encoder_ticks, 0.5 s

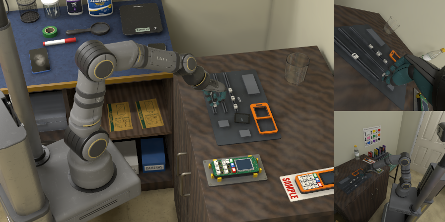R joints -10 6 -8 118 -35 26 54, 502 -14 56, 1 0 -100, 91 -41 0, 0, tips 13 31 105, 14 50 105, 5 37 57. Torso joints 492. Base. Camera -300 -1044 1305, 37 61 -70, 85 -53 -1
1929,2120,1955,3386,1653,2345,2663,0,13,31,105,14,50,105,5,37,57,492,0,0,2048

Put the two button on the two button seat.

2078,2030,1843,3487,1962,2254,2159,1,13,36,104,14,45,104,5,37,56,492,0,0,2048
